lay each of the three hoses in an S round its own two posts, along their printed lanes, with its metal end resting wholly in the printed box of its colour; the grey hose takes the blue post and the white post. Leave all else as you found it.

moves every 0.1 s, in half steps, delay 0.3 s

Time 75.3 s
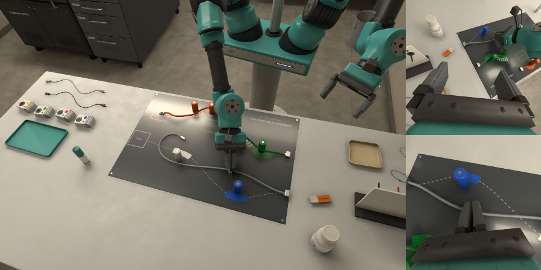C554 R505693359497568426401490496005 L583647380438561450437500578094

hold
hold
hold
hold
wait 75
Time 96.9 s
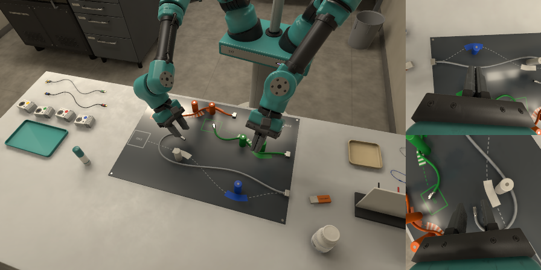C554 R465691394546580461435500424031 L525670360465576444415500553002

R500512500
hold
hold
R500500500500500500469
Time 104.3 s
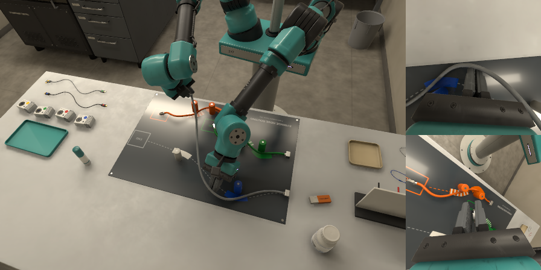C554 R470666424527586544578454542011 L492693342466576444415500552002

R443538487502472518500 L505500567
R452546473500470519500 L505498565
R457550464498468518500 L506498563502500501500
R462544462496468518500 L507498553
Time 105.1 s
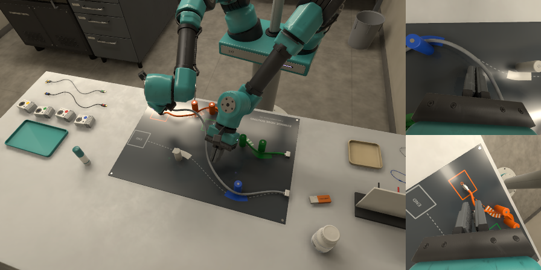C554 R447680418483586547560471575011 L494692368466577445415500553002

R451508488502468518500 L518474508
R449506489502468518500 L521468505
R446504490501468515500 L521466505
R448504493500470513500 L520466503
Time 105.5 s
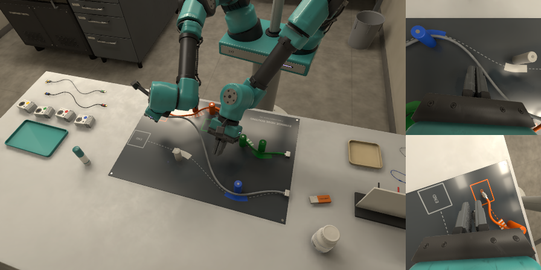C554 R437683415461582542543476587011 L497688372465576445415499552002

R452506492501468511500 L520466503
R458506492501468509500 L518470502
R467506493504468508500 L515476501
R483508494507466504500 L507490498
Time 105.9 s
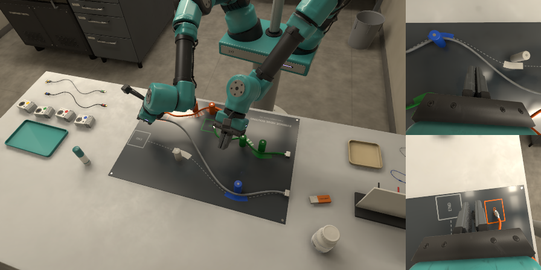C554 R426684413444577532524478595011 L502681372465576445415499553002

R497508497508466501500 L499498497
R504508499513468500500 L493504496
R509510503517470499500 L492506493
R513508504519472500500 L491508490
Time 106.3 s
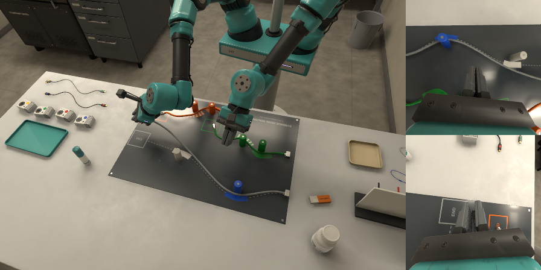C554 R421685411435573520500474597011 L504677372465576445415499553002

R515506507518472502500 L488508492
R518508508520474503500 L488510492
R518506510522478503500 L491508490
R516506508518482502500 L492508491
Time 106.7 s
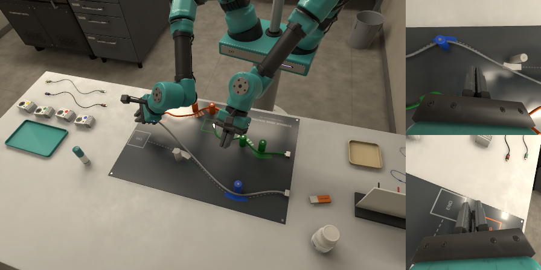C554 R424687412431570515479461590011 L502679370466576445415499553002

R511504506515488501500 L492506493
R507502504510494501500
R502500501
hold
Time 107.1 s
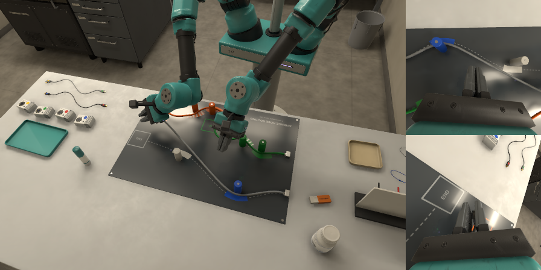C554 R427688414427567515468448580011 L500681369466576445415499553002

L500500500
hold
hold
R500500500500498500500
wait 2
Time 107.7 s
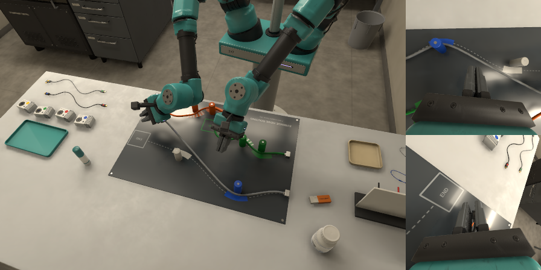C554 R428688414427567515468447579011 L499681369466576445415499553002

hold
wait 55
R492500497494506500500
R483498494488512498500
R478498490484516499500
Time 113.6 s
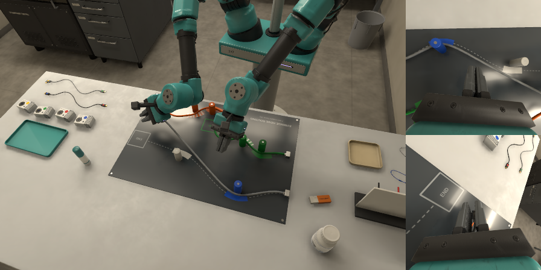C554 R428688414427567515468447578011 L499681369466576445415499553002

R475498487481520500500
R473498487479524499500
R473496487477526501500
R475496487478526503500
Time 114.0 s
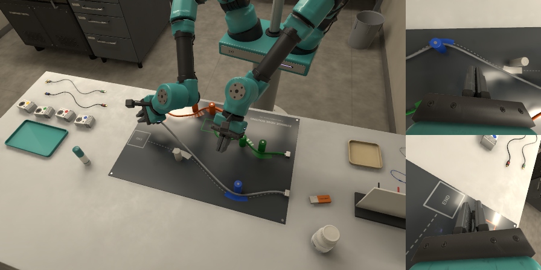C554 R423688412429569516478457587011 L500681368466576445415499553002

R475498487478526503500
R477498486480528504500
R477498486480528504500
R480500485479528506500
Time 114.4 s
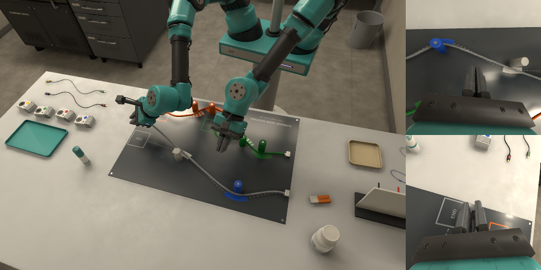C554 R417687409432571518497473596011 L500681368466576445415499553002

R480498483480528508500
R483500482483526507500
R485500482481524506500
R487500481481522506500
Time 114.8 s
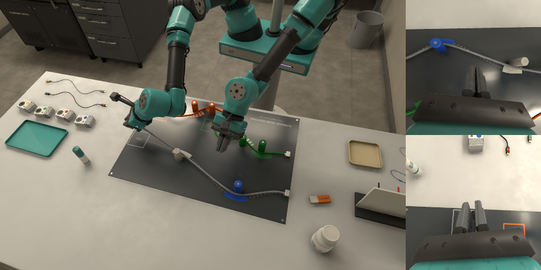C554 R413687406433572521519489598011 L500681368466576445415499553002

R489502482482520502500
R502512482486516497500
R517520482493510496500
R529528484498504493500
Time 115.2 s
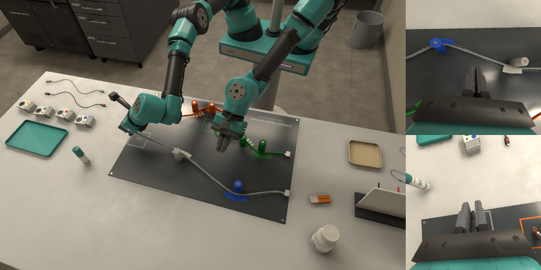C554 R410687402435573523536503593011 L500681368466576445415499553002

R534530488502502488500
R528532493504500487500
R516532495504498489500
R507526498503498492500
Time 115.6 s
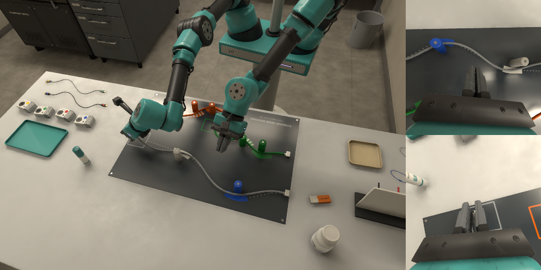C554 R415692399441577524541503591011 L499681369466576445415499553002

R504516501502500494500
hold
R500502500
hold
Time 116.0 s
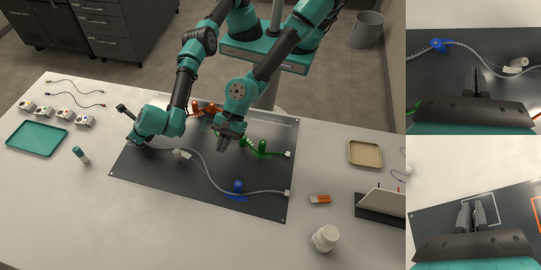C554 R418698398446580525540499591011 L499681369466576445415499553002

hold
R500500500500498500521
hold
R500498500
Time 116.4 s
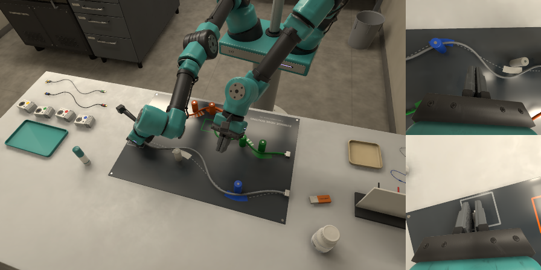C554 R418698398446581525541498591011 L500681368466576445415499553002

hold
R500496500 L500498500500500500540
R500486500498502499500 L505492504500500500540
R503470499498502499533 L510484508500500500540
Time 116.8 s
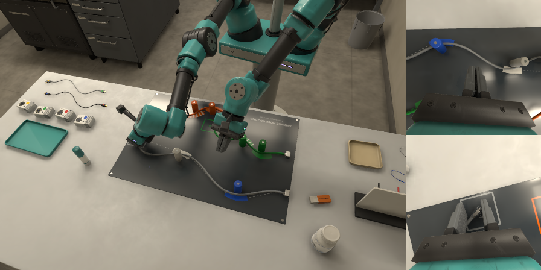C554 R418698398446581525540498592032 L499681369466576445415499553002

R505448497 L514474513500500500536
R507432498497498501500 L519468519
R507420504 L523460520
R506410513 L526458523
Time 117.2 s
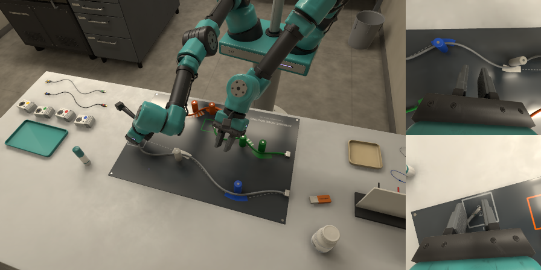C554 R418692398447581524540499591043 L501677370466576445415499553031

R513418519503502499500 L526456523
R516420529 L525454525
R516438533503502497500 L521464520
R518448535 L516470516
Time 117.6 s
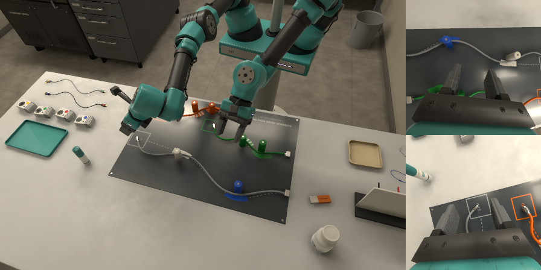C554 R420673400446581524540500592065 L507668375465576445415499553049

R513470523 L511482510
R508482513499500502500 L506488506
R504496506 L503498503
hold
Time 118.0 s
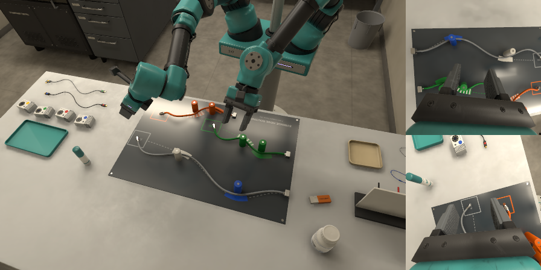C554 R424662407447581525541498591065 L511661379465576445415499553049

L501500498
hold
L500500500
hold
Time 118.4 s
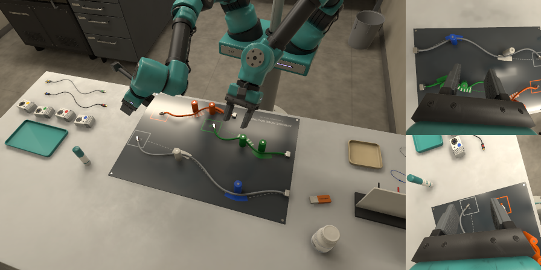C554 R424661407447581525541499591065 L511661379466576445415499553049

hold
hold
hold
hold
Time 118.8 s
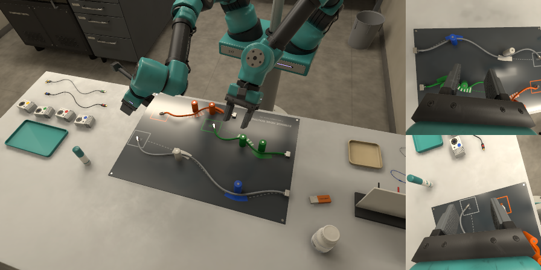C554 R424661407447581525541498591065 L511661379466576445415499553049

hold
hold
hold
hold
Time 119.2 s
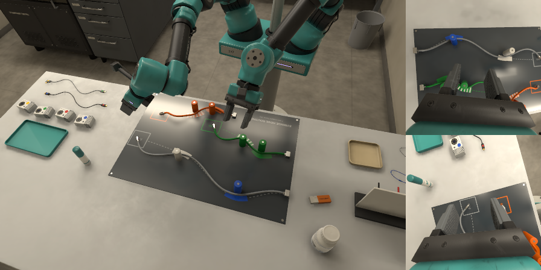C554 R424661407447581525541498591065 L511661379466576445415499553049

done
